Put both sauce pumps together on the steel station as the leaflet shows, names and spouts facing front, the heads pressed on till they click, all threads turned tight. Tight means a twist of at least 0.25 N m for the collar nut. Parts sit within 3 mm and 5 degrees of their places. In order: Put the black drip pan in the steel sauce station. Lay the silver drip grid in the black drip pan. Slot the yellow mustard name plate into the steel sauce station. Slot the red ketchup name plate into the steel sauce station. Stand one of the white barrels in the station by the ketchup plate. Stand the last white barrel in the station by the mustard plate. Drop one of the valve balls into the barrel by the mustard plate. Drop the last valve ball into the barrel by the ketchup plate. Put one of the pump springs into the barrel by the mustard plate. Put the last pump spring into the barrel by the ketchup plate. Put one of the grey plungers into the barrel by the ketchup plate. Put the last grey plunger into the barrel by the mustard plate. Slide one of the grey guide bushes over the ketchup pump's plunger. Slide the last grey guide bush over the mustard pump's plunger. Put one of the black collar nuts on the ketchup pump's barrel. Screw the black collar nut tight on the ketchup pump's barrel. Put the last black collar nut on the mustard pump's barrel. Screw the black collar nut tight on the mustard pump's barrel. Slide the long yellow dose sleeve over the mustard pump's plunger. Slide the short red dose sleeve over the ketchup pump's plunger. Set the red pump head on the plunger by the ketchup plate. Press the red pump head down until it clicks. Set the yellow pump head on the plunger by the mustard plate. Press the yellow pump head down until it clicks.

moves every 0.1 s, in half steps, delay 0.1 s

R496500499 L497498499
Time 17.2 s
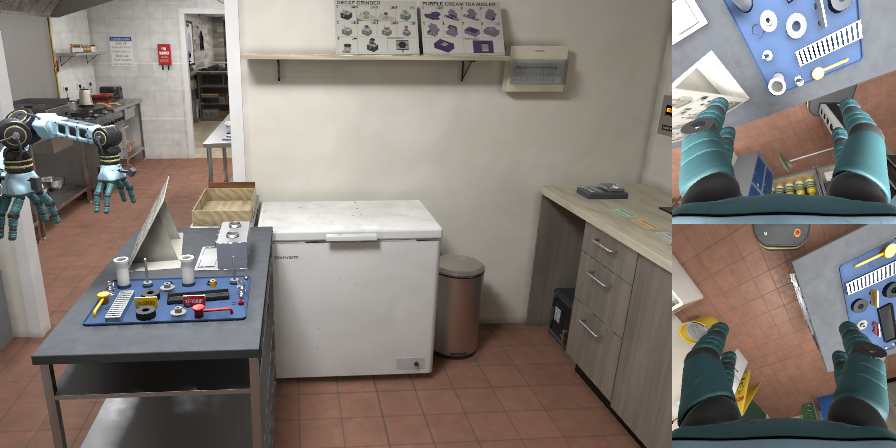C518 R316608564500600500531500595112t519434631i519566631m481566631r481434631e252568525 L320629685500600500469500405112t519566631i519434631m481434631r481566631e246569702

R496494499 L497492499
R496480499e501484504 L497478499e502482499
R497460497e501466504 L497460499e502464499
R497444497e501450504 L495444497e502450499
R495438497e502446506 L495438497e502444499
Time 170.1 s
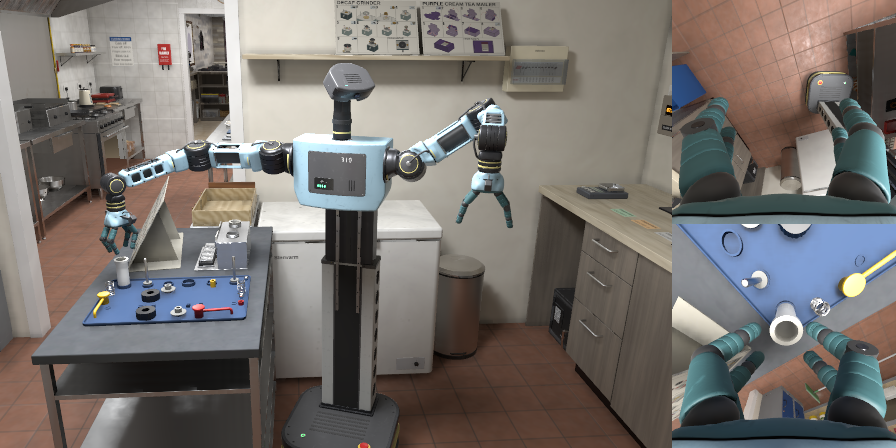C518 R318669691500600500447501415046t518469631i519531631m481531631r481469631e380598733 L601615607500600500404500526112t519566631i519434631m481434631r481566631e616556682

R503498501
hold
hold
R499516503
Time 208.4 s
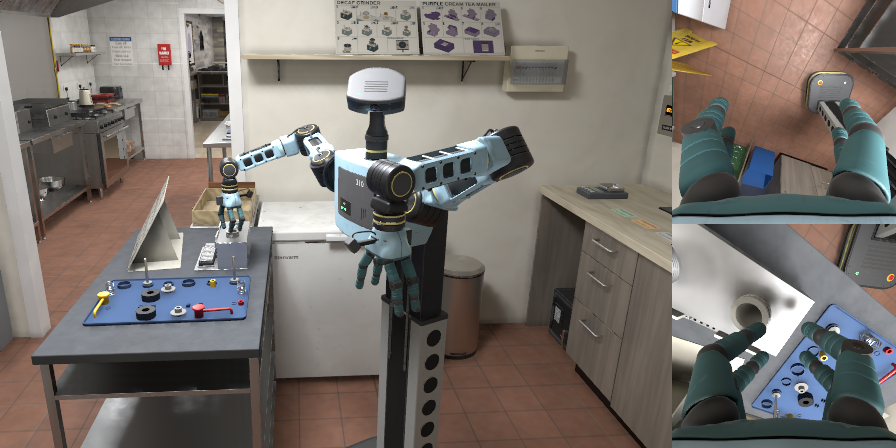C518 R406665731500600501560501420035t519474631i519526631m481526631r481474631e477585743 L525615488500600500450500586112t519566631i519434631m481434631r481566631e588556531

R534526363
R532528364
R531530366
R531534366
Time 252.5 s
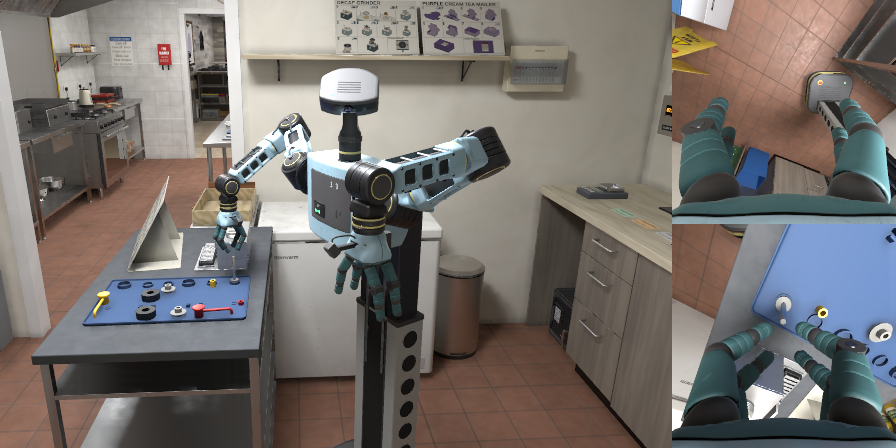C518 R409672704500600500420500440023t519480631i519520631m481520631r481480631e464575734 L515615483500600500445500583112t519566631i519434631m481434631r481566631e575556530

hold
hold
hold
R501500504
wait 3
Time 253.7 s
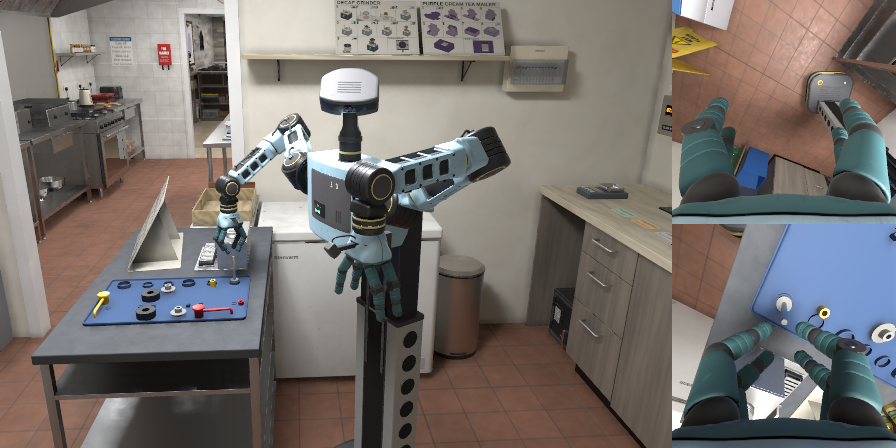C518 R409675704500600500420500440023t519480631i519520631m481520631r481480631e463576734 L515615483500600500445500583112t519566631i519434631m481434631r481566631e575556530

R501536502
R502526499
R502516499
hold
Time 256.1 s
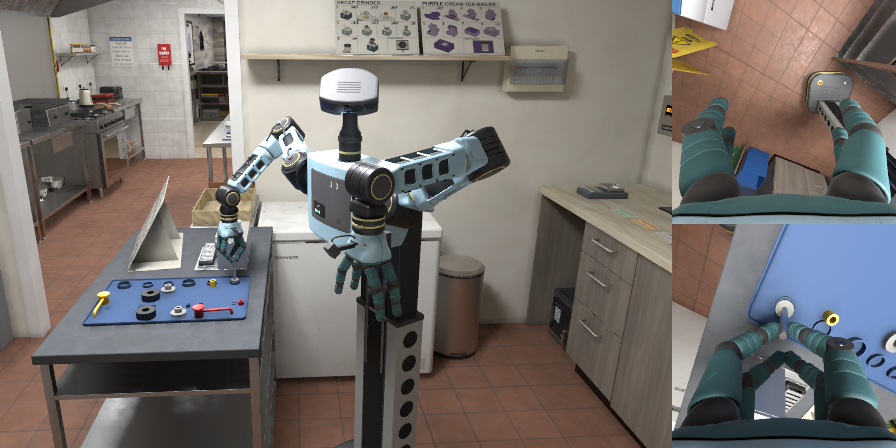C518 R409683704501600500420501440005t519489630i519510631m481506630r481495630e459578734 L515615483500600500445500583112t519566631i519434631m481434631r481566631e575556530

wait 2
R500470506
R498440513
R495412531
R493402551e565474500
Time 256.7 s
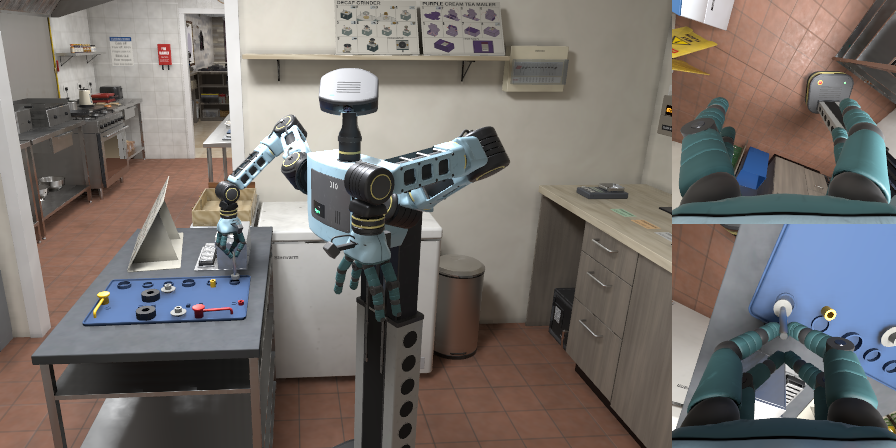C518 R409677706501600500420501441005t519489630i519510631m481506630r481495630e461577734 L515615483500600500445500583112t519566631i519434631m481434631r481566631e575556530

R487402571e563480499
R484404583e558486498
R481408592
R480412595501500497500
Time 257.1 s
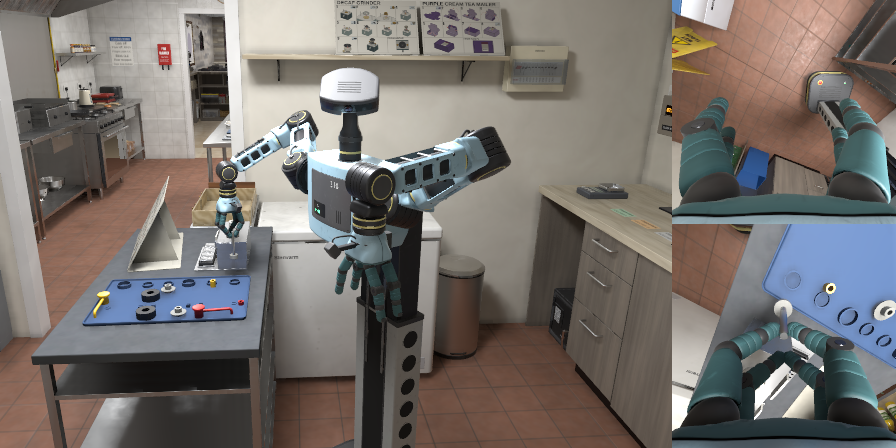C518 R407661716500600500420500440004t519489630i519510631m481506630r481495630e471573734 L515615483500600500444500583112t519566631i519434631m481434631r481566631e575556530

R478418602
R479426603
R477438610502500499500
R477452610
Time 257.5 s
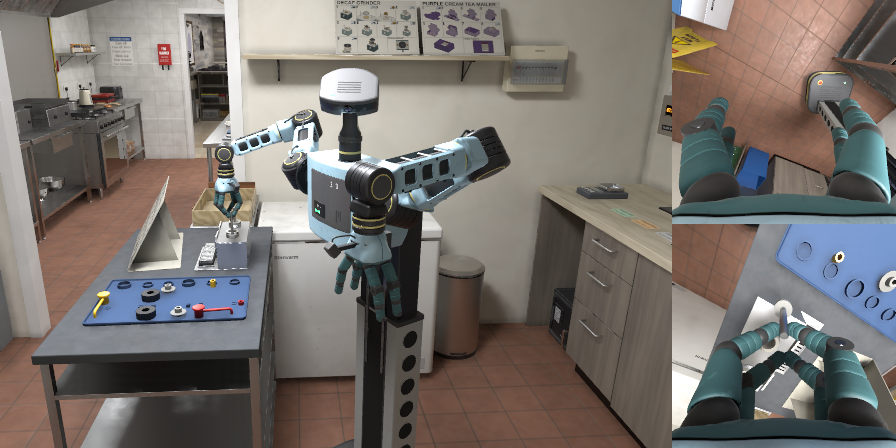C518 R403648733502600500420501440004t519489630i519510631m481506630r481495630e475572734 L515615483500600500445500583112t519566631i519434631m481434631r481566631e575556530

R481478597
R486502574
R493514544
hold
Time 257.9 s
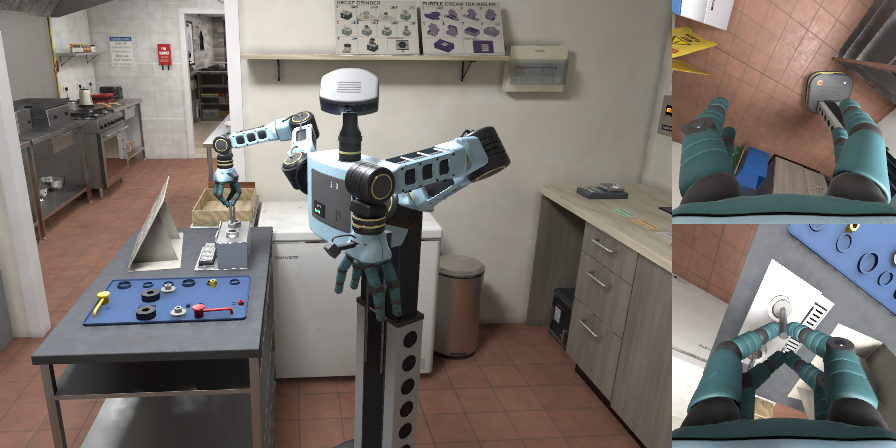C518 R400645748502600500420501440004t519489630i519510631m481506630r481495630e473573734 L515615483500600500445500583112t519566631i519434631m481434631r481566631e575556530

hold
hold
R502498499502500499500
hold
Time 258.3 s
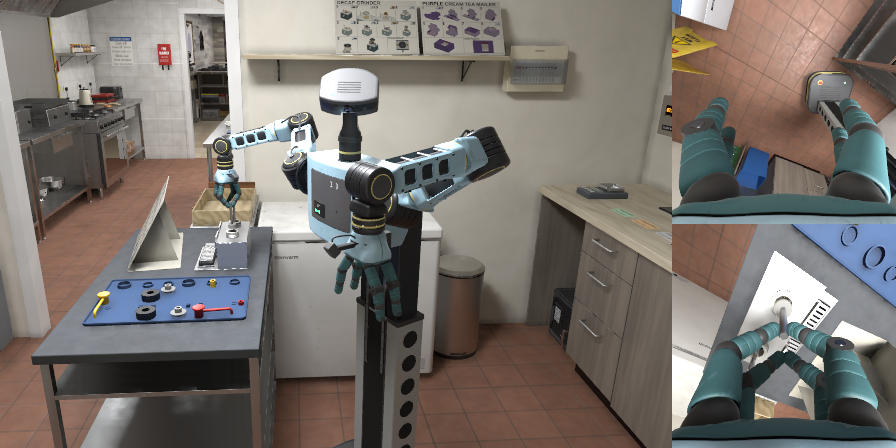C518 R400646749502600501420502440004t519489630i519510631m481506630r481495630e472574735 L515615483500600500445500583112t519566631i519434631m481434631r481566631e575556530

hold
R500500500
hold
hold
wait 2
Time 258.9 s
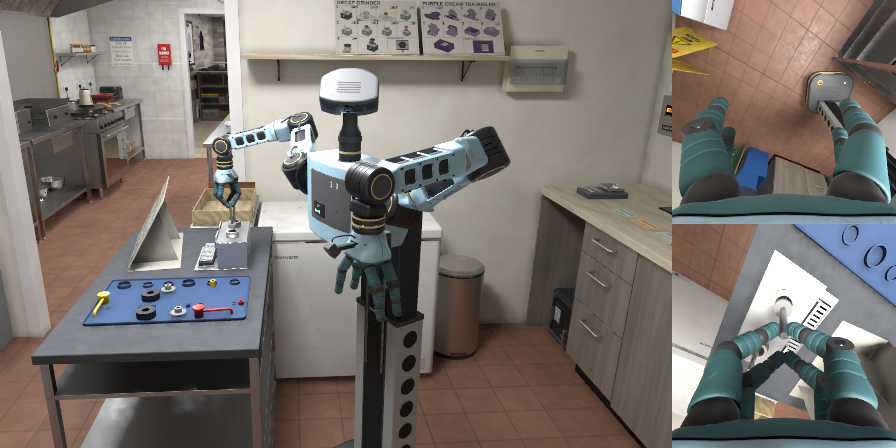C518 R400646749502600501420502440004t519489630i519510631m481506630r481495630e472574735 L515615483500600500445500583112t519566631i519434631m481434631r481566631e575556530

hold
R502498499
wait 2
R504508501497500505500
R507516502496500508500
R507520502
R504518501
R503520501
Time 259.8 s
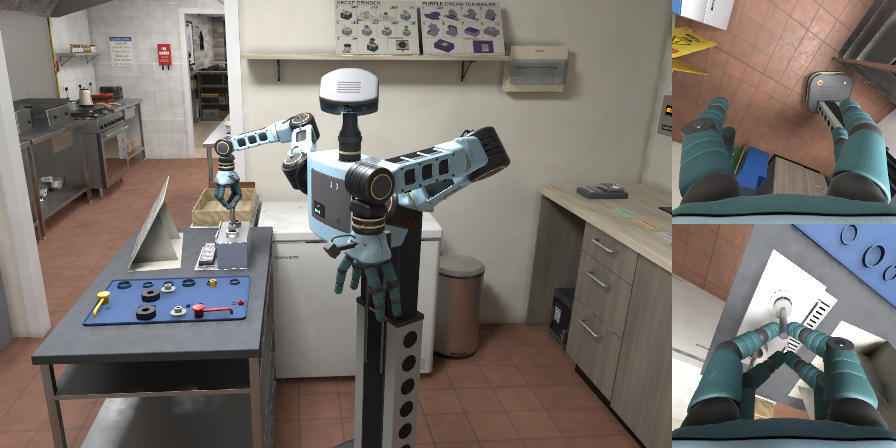C518 R400648749499600500420499440004t519489630i519510631m481506630r481495630e473574735 L515615483500600500445500583112t519566631i519434631m481434631r481566631e575556530

R502524499
R502538499
R500550500i500483492
R502550499
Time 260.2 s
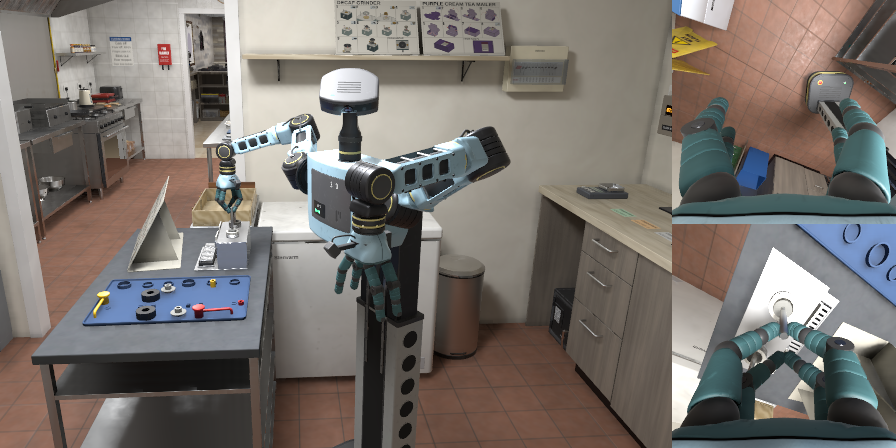C518 R400652749499600500420499440004t519489630i519510631m481506630r481495630e473576735 L515615483500600500445500583112t519566631i519434631m481434631r481566631e575556530

R500538500
R502522499
R502510499
hold
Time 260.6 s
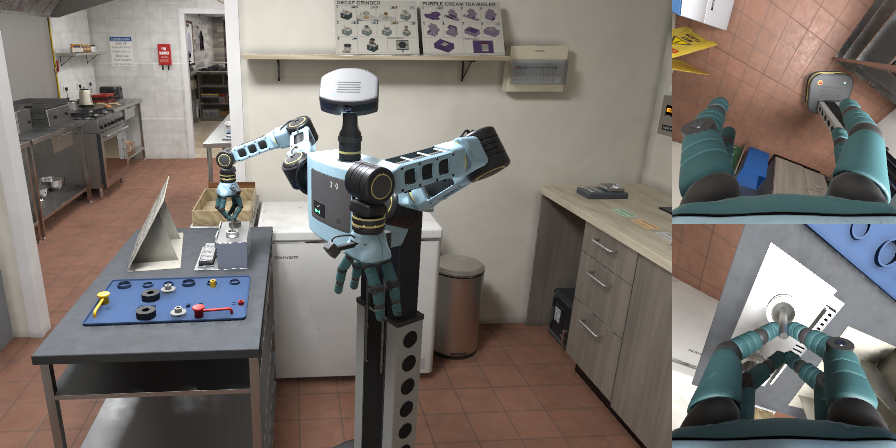C518 R400659749499600500420499440004t519489630i519510631m481506630r481495630e471577736 L515615483500600500445500583112t519566631i519434631m481434631r481566631e575556530

hold
hold
Rt500505499i500491497m500493497r500507497
Rt500499500i500499500m500499500r500499500
Rt500498500i500502500m500502500r500498500
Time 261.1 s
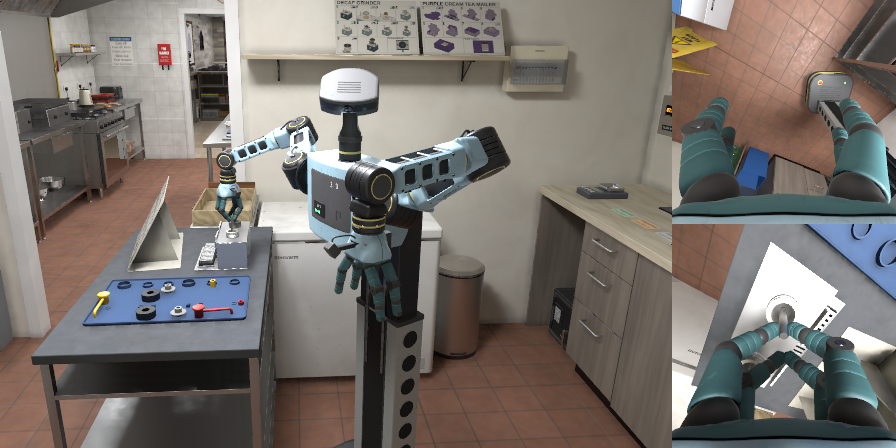C518 R400660749499600500420499440005t519489630i519510631m481506630r481495630e471577736 L515615483500600500445500583112t519566631i519434631m481434631r481566631e575556530

Rt500496500i500504500m500504500r500496500
Rt500492500i500508499m500511500r500490500
Rt500492500r500490500
Rt500496500m500508500r500491500
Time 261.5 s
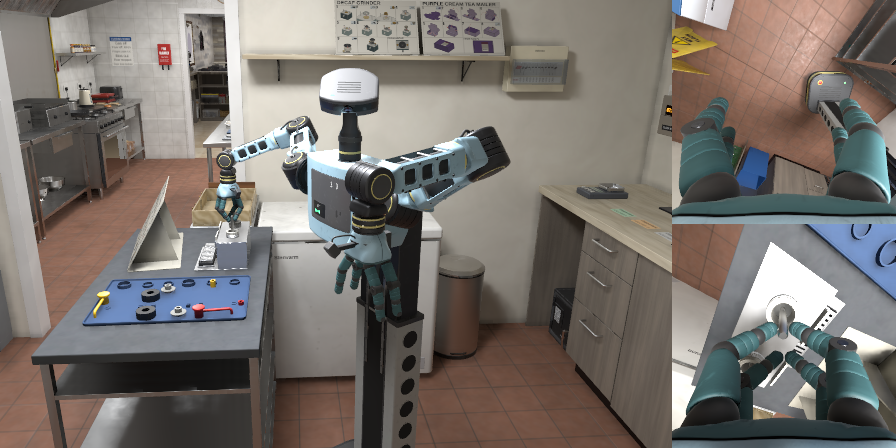C518 R400660749499600500420499440013t519485631i519514631m481510631r481490631e471577736 L515615483500600500445500583112t519566631i519434631m481434631r481566631e575556530

Ri500502500
Rt500501500m500502500
hold
hold
R502466499t500494500i500506500m500507500r500494500
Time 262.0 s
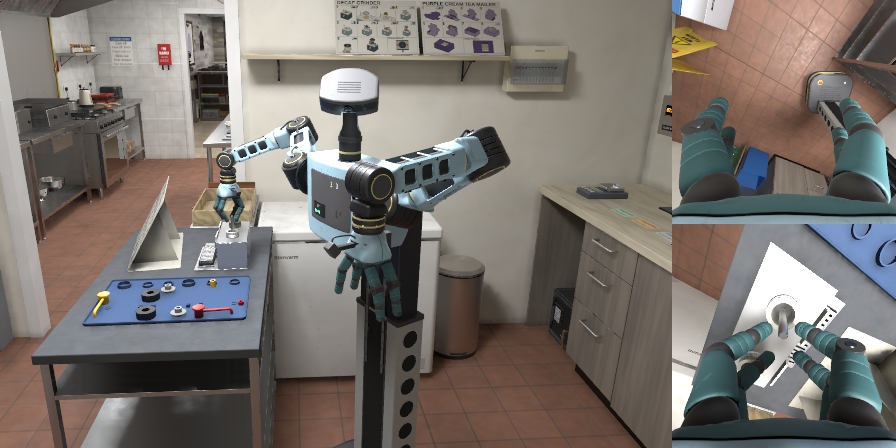C518 R400660749499600500420499440022t519481631i519519631m481518631r481481631e471577736 L515615483500600500445500583112t519566631i519434631m481434631r481566631e575556530

R498436494
R479436469
R460462439
R440504412
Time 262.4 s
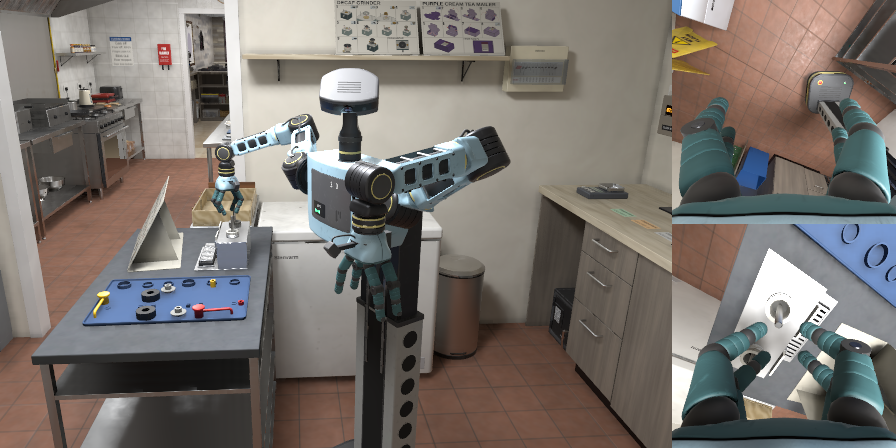C518 R399652747499600500420499441033t519475631i519524631m481524631r481476631e472576735 L515615483500600500445500583112t519566631i519434631m481434631r481566631e575556530

R432536400
R429556395
R429564397
R429566397
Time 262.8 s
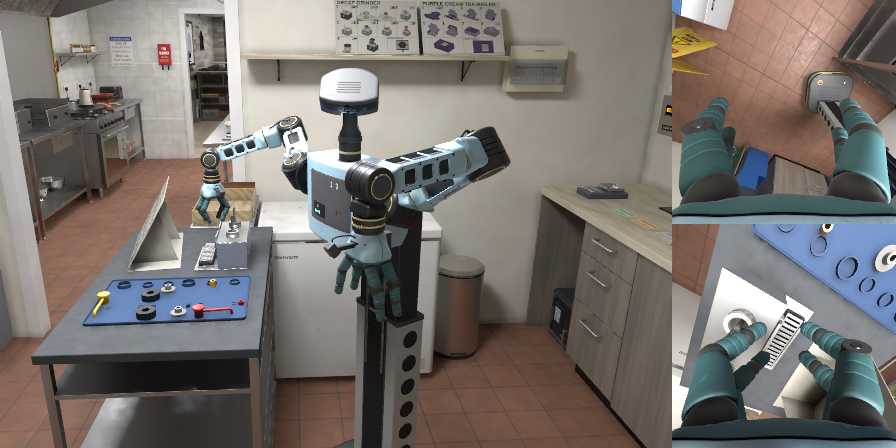C518 R388657731499600500420500440034t519475631i519525631m481525631r481475631e462577735 L515615483500600500445500583112t519566631i519434631m481434631r481566631e575556530

R431566396
R430566394
R430566394
R430566394500498500500
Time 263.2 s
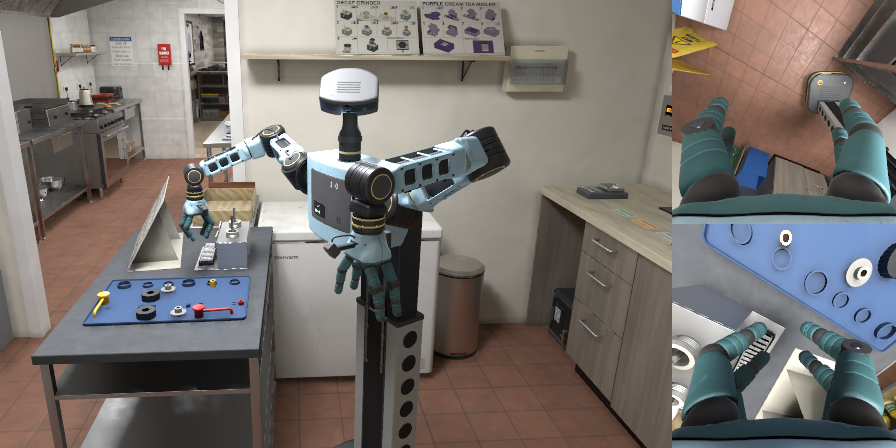C518 R376668715500600500420500440034t519475631i519525631m481525631r481475631e448584732 L515615483500600500445500583112t519566631i519434631m481434631r481566631e575556530

R431566396
R431566396
R432564398
R439558408
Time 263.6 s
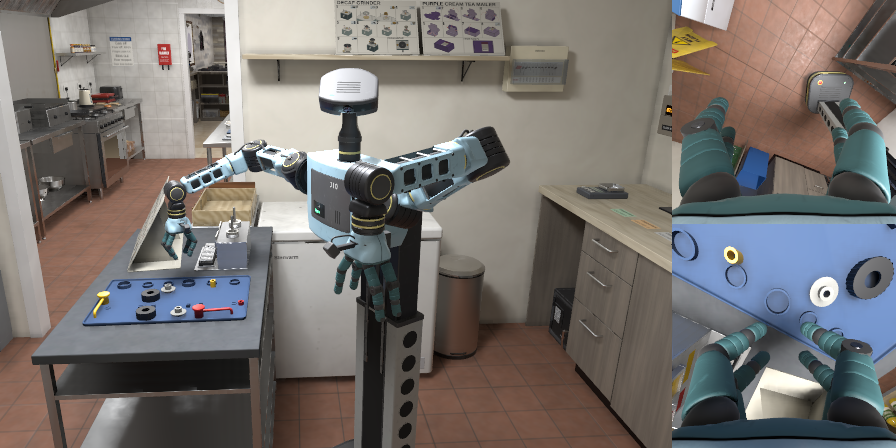C518 R364679698501600500420501440034t519475631i519525631m481525631r481475631e433596725 L515615483500600500445500583112t519566631i519434631m481434631r481566631e575556530

R450546422
R467530450
hold
hold
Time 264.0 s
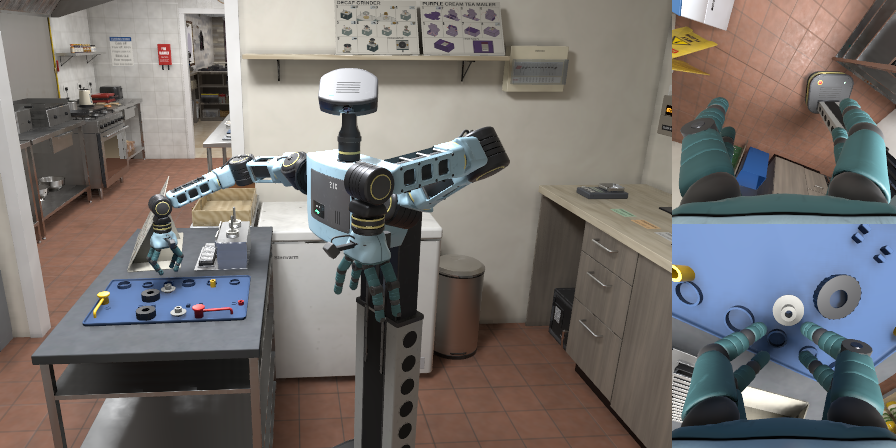C518 R356686686501600500420501440034t519475631i519525631m481525631r481475631e423607716 L515615483500600500445500583112t519566631i519434631m481434631r481566631e575556530

hold
hold
hold
hold
hold
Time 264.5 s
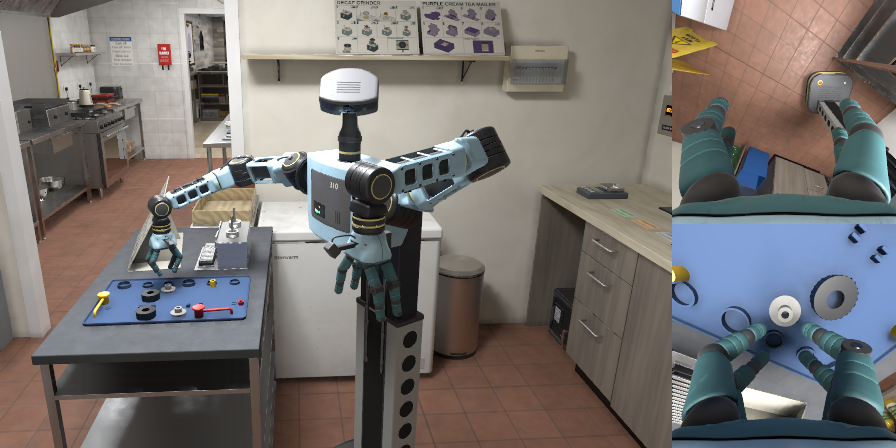C518 R356687685500600500420500440034t519475631i519525631m481525631r481475631e422607715 L515615483500600500445500583112t519566631i519434631m481434631r481566631e575556530

hold
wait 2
R503520501
R503542501
R503558501500502500500
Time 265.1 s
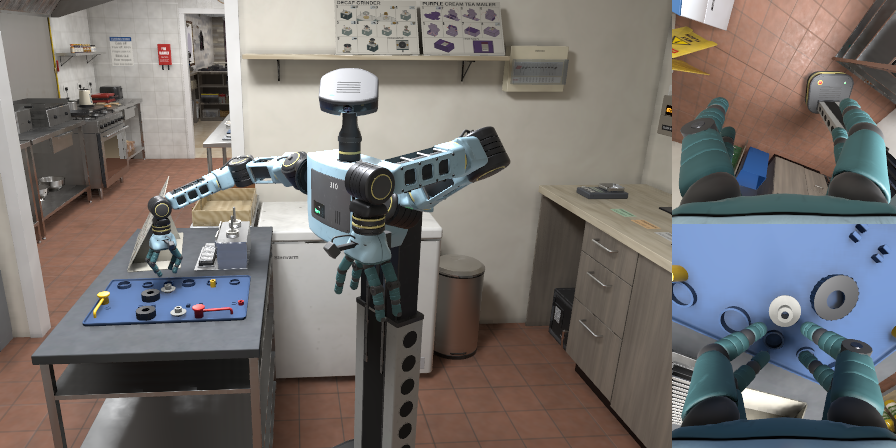C518 R356688685500600500420500440034t519475631i519525631m481525631r481475631e422607715 L515615483500600500445500583112t519566631i519434631m481434631r481566631e575556530

R502558499
R503548501
R503534501
R503520501
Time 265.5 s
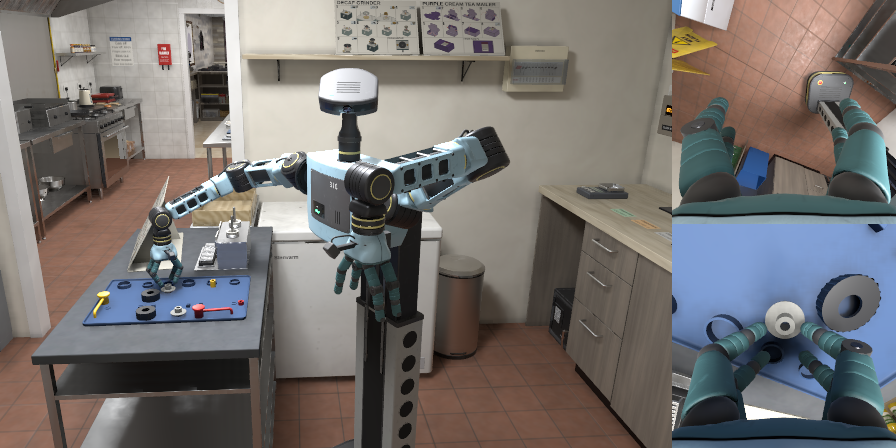C518 R356697685500600500420500440034t519475631i519525631m481525631r481475631e421611712 L515615483500600500445500583112t519566631i519434631m481434631r481566631e575556530

hold
hold
hold
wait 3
Rt500511500i500489500m500489500r500511500
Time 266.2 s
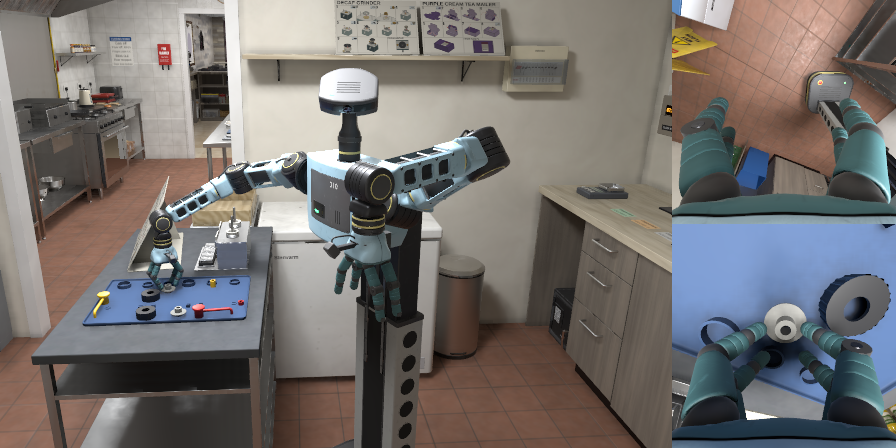C518 R356699685500600500420500440034t519475631i519525631m481525631r481475631e421612711 L515615483500600500445500583112t519566631i519434631m481434631r481566631e575556530

Rt500503499i500495499m500496499r500504499
Rt500503500i500496500m500497500r500503500
Rt500504500i500495500m500496500r500504500
Rt500503501i500496501m500497501r500503501
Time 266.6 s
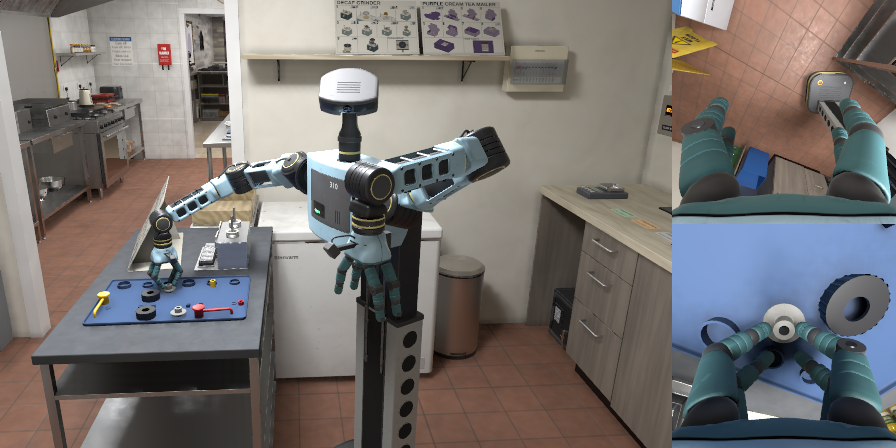C518 R356699685500600500420500440023t519480631i519519631m481520630r481480630e421612711 L515615483500600500445500583112t519566631i519434631m481434631r481566631e575556530

Rt500504500i500496500m500496500r500504500
Rt500501500i500498500m500499500r500501500
Rt500505498i500492497m500494498r500506498
Rt500509496i500486494m500488495r500512495
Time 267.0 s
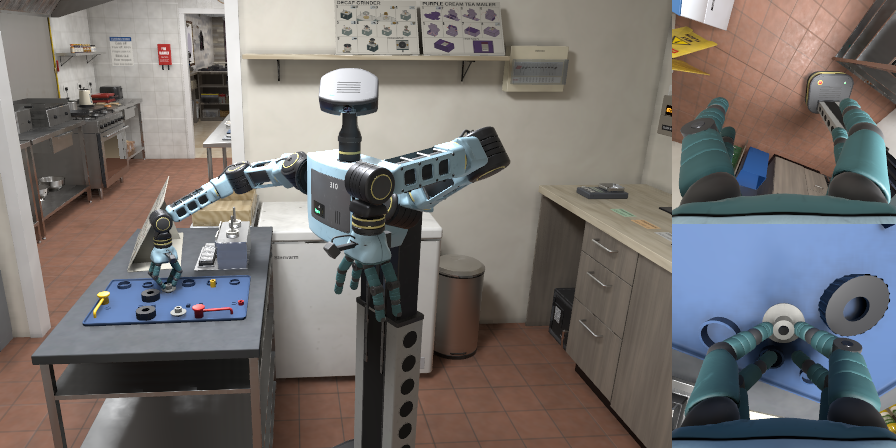C518 R356699685500600500420500440019t519482631i519517632m481516631r481484631e421612711 L515615483500600500445500583112t519566631i519434631m481434631r481566631e575556530

Rt500511496i500483493m500486494r500514494
hold
Rt500511496i500483493
Rm500495498r500505498
hold
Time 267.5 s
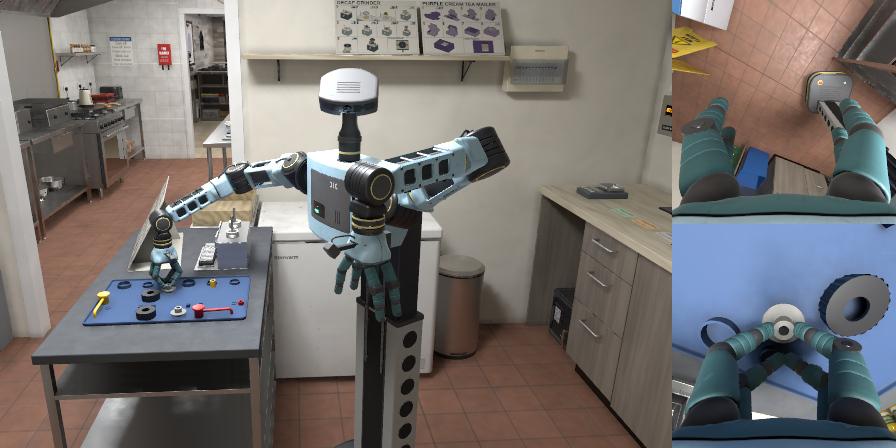C518 R356699685500600500420500440016t519484630i519516631m481506627r481494627e421612711 L515615483500600500445500583112t519566631i519434631m481434631r481566631e575556530

hold
R509468514
R514438531
R527422565500502500500
R539424595500504500500
R547430615498506501500
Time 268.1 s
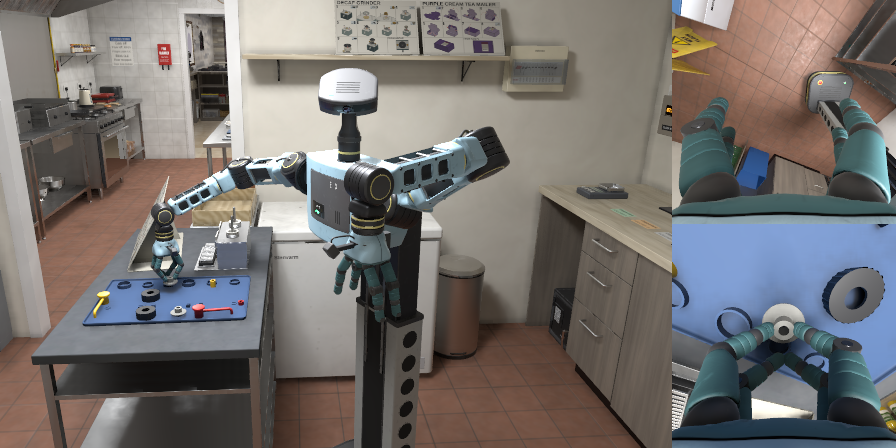C518 R357692689499600500420500441016t519484630i519516631m481506627r481494627e424608716 L515615483500600500445500583112t519566631i519434631m481434631r481566631e575556530

R550432625498508501500
R551434626
R551436626499506498500e566438542
R551436626499506498500e566446536
